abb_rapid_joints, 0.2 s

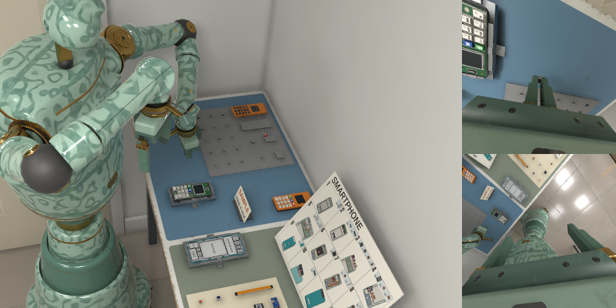R joints 138 36 -95 108 -93 123 -149, 348 -138 510, 0 0 -100, 0 -100 0, 110. L joints 55 69 -94 133 75 -95 -40, 262 313 65, 0 16 -99, -64 76 12, 7. Torso joints 392. Base. Camera 761 -1052 1465, -18 70 -69, 95 31 7
T_ROB_R: MoveAbsJ [138.1,35.9,-94.9,107.8,-92.5,122.9,-149.1], vmax, fine, tool0;
T_ROB_R: g_MoveTo 110.0;
T_ROB_L: MoveAbsJ [54.7,69.5,-94.0,132.7,75.5,-95.2,-39.9], vmax, fine, tool0;
T_ROB_L: g_MoveTo 6.7;
Set_torso [391.8];
Set_base [0.0,0.0,0.0];

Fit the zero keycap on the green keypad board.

T_ROB_R: MoveAbsJ [137.7,36.0,-94.9,108.1,-92.6,122.6,-148.8], vmax, fine, tool0;
T_ROB_L: MoveAbsJ [57.0,63.5,-97.4,133.3,74.1,-98.1,-56.9], vmax, fine, tool0;
T_ROB_L: g_MoveTo 4.2;
Set_torso [394.0];
Set_base [0.1,0.3,0.0];
